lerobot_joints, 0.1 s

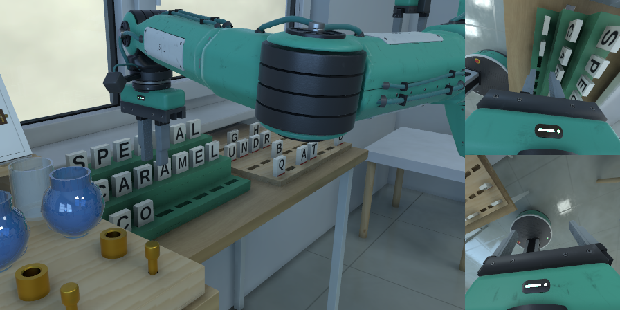R joints 116 53 -90 117 -67 101 -114, 467 -236 266, 0 0 -100, 0 -100 0, 110. L joints 85 97 -81 105 92 -93 -69, 413 620 105, 0 0 -100, 97 23 0, 28. Torso joints 474. Base. Camera -267 1002 369, 73 -60 -32, -63 -78 2
{"right_j1.pos": 115.8, "right_j2.pos": 53.3, "right_j3.pos": -90.0, "right_j4.pos": 116.7, "right_j5.pos": -66.7, "right_j6.pos": 101.2, "right_j7.pos": -114.2, "right_grip.pos": 100, "left_j1.pos": 85.2, "left_j2.pos": 97.0, "left_j3.pos": -81.1, "left_j4.pos": 104.6, "left_j5.pos": 91.7, "left_j6.pos": -93.4, "left_j7.pos": -69.1, "left_grip.pos": 25, "t1.pos": 474.4, "forward.pos": 0.0, "left.pos": 0.0, "turn_left.pos": 0.0}

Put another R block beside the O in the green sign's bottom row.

{"right_j1.pos": 115.8, "right_j2.pos": 53.3, "right_j3.pos": -90.0, "right_j4.pos": 116.7, "right_j5.pos": -66.7, "right_j6.pos": 101.2, "right_j7.pos": -114.2, "right_grip.pos": 100, "left_j1.pos": 84.4, "left_j2.pos": 92.6, "left_j3.pos": -79.8, "left_j4.pos": 107.7, "left_j5.pos": 91.9, "left_j6.pos": -94.1, "left_j7.pos": -61.6, "left_grip.pos": 25, "t1.pos": 474.4, "forward.pos": 0.0, "left.pos": 0.0, "turn_left.pos": 0.0}
